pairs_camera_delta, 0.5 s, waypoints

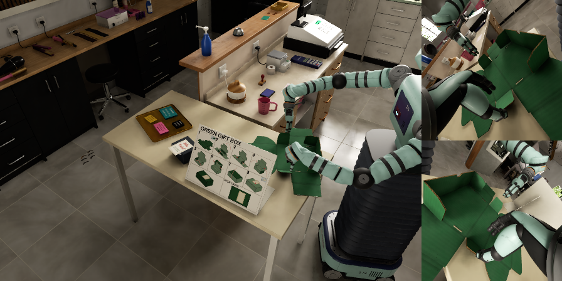R 434 -67 1825, 2 76 65, -22 64 -74, 42, tips 13 8 104, 18 63 105, 4 62 105. L 395 120 1616, 2 76 65, -7 65 -75, 46, tips 13 -8 105, 18 -66 106, 4 -66 105. Base. Camera 2113, -2 -76 -65

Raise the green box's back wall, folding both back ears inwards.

R: position x=+1 y=-3 z=+16 rotation rx=+0.4 ry=-0.9 rz=-0.8 grip=-14 thumb thumb_x=+0 thumb_y=+12 thumb_z=+0 index index_x=+0 index_y=-5 index_z=+0 middle middle_x=+0 middle_y=-4 middle_z=+0 | L: position x=-2 y=+17 z=+1 rotation rx=+0.1 ry=+1.1 rz=+0.6 grip=-18 thumb thumb_x=+0 thumb_y=-9 thumb_z=-1 index index_x=+0 index_y=+9 index_z=+0 middle middle_x=+0 middle_y=+7 middle_z=+0 | base forward=+0 left=+0 turn_left=+0.0
